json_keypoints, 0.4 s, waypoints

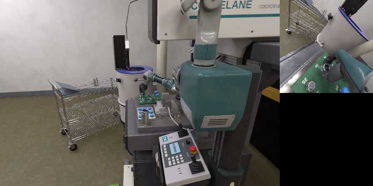R 237 -808 75, 0 0 -100, 29 -96 0, 25, tips 15 26 125, 24 65 126, 6 66 126, -10 41 61, -22 40 55. Base. Camera 293 559 610, -2 -93 -36, -100 3 -3
{"arm": {"points": [237.5, -807.8, 194.9, 230.3, -786.7, 74.9, 243.5, -829.4, 74.9], "thumb": [14.8, 26.0, 124.7], "index": [23.8, 65.3, 126.0], "middle": [6.2, 66.1, 125.5], "ring": [-9.6, 41.0, 61.1], "little": [-21.6, 39.6, 55.2]}, "base": [0.0, 0.0, 0.000]}

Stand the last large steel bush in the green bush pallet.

{"arm": {"points": [235.4, -809.6, 193.9, 230.3, -795.5, 74.0, 239.0, -824.0, 73.9], "thumb": [14.8, 29.0, 123.7], "index": [23.2, 61.8, 125.2], "middle": [6.2, 65.0, 124.8], "ring": [-9.7, 41.1, 62.1], "little": [-21.4, 39.6, 55.8]}, "base": [0.1, -0.2, 0.001]}
